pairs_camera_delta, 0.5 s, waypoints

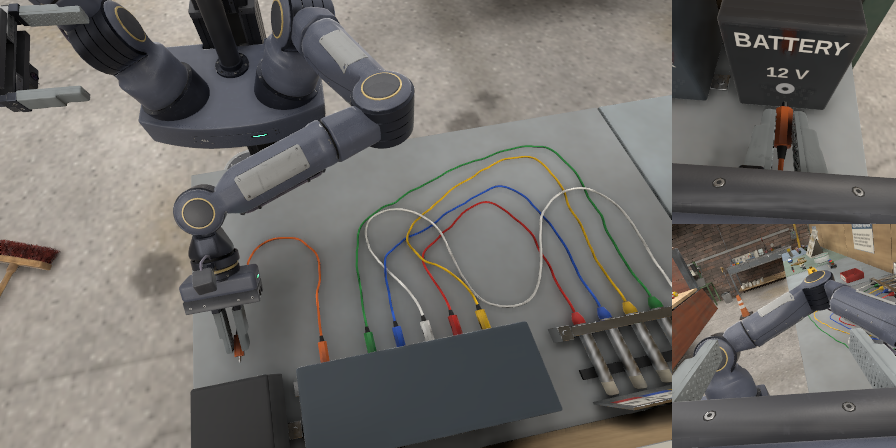R -346 -226 436, 98 -14 12, 16 97 -19, 110. L -161 192 532, 15 96 24, -98 17 -6, 14. Camera 1495, -2 -40 -91

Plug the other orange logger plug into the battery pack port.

L: position x=+3 y=+21 z=+12 grip=-14
